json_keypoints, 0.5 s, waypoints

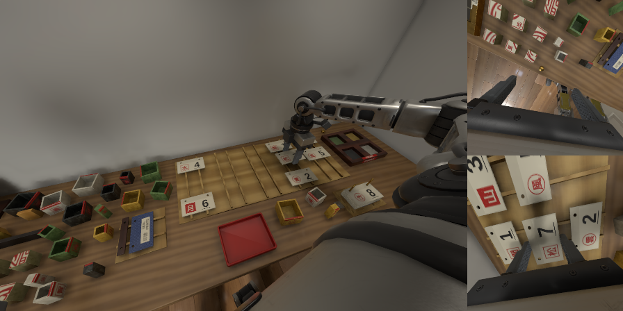R 381 -456 44, 0 0 -100, -97 23 0, 57. L 300 312 154, 0 0 -100, 0 -100 0, 110. Base. Head -31 45. Camera 110 -42 487, 60 -36 -71, -52 -86 0
{"right": {"points": [380.6, -455.7, 164.3, 418.5, -464.7, 44.4, 343.2, -446.8, 44.2]}, "left": {"points": [299.8, 312.0, 273.8, 299.8, 247.0, 153.8, 299.7, 377.0, 153.8]}, "base": [0.0, 0.0, 0.000], "head": [-0.542, 0.787]}

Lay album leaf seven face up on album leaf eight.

{"right": {"points": [300.0, -484.0, 214.6, 336.3, -492.7, 94.6, 263.9, -475.5, 94.6]}, "left": {"points": [299.6, 312.1, 273.8, 299.6, 247.1, 153.8, 299.5, 377.1, 153.8]}}
